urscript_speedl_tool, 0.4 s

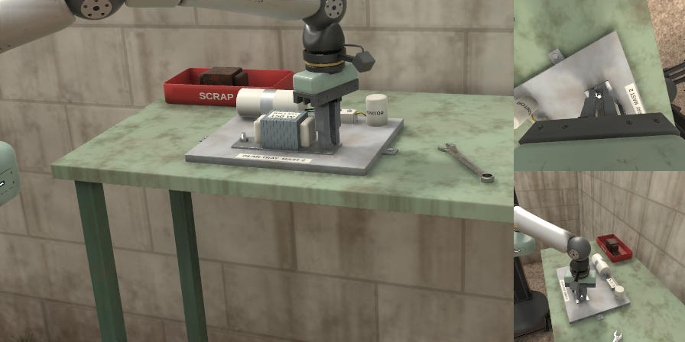R 83 475 1328, 0 100 0, -71 0 -71, 12. Camera 1388, -3 37 93, 100 8 0

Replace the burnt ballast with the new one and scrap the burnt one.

speedl(in_tool([0.000, 0.000, 0.000, 0.00, -0.01, 2.23]), a=5)
rq_move(255)
